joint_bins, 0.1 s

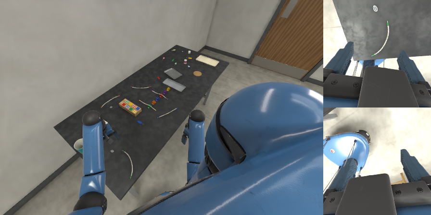R joints 43 -7 117 0 -110 -43, 301 -421 158, 0 0 -100, 0 -100 0, 94. L joints -26 27 87 0 -114 26, 531 0 232, 0 0 -100, 0 -100 0, 94. Torso joints 805. Base. Camera 90 -44 927, 52 -38 -77, -59 -81 0

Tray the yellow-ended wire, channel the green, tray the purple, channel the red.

128 128 129 128 128 128 255 128 128 129 128 128 128 255 128 134 107 133
